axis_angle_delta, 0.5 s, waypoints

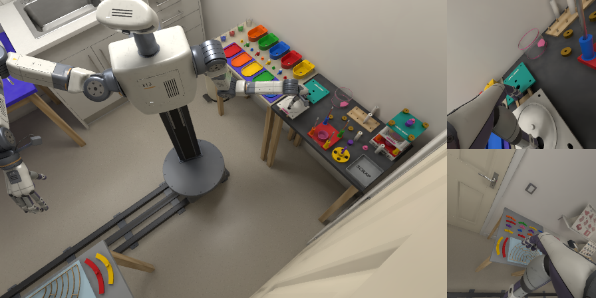R 390 -488 405, 0 0 -100, 100 0 0, 96, tips 15 -12 123, 21 106 124, 4 106 125, -13 107 122, -28 104 102. L 93 663 43, -13 -5 -99, 33 -94 1, 89, tips 15 5 125, 23 -99 125, 6 -99 125, -10 -40 66, -21 -39 59. Base. Camera 891 60 1276, -46 9 -88, 30 95 -6

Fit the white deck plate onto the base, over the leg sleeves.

right position: 0.0 0.0 0.0
left position: 0.0 -0.1 -2.3; rotation: 0.59 0.81 -0.04 0.5; gripper: 9.0; thumb: 0.0 0.0 0.0; index: 0.0 0.0 0.0; middle: 0.0 0.0 -0.1; ring: 0.0 0.0 -0.1; little: 0.1 0.0 -0.1
base: 0.0 0.0 0.0
